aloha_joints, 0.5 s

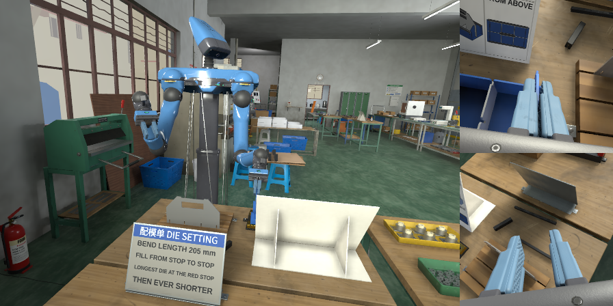R joints 10 35 117 31 -107 162, 644 -201 1302, 67 39 -64, 50 -86 0, 32. L joints 15 0 112 21 -67 154, 578 274 1026, 74 -14 -66, -18 -98 0, 7. Torso joints 791. Base. Camera 1745 104 1484, -97 3 -22, 2 100 4
[0.265, -0.007, 1.948, 0.367, -1.162, 2.686, 0.07, 0.172, 0.617, 2.038, 0.545, -1.859, 2.823, 0.34, 0.791, 0.000, 0.000, 0.000]

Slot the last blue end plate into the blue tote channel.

[0.264, -0.024, 1.881, 0.381, -1.084, 2.654, 0.00, 0.172, 0.617, 2.038, 0.545, -1.859, 2.823, 0.34, 0.791, 0.000, 0.000, 0.000]
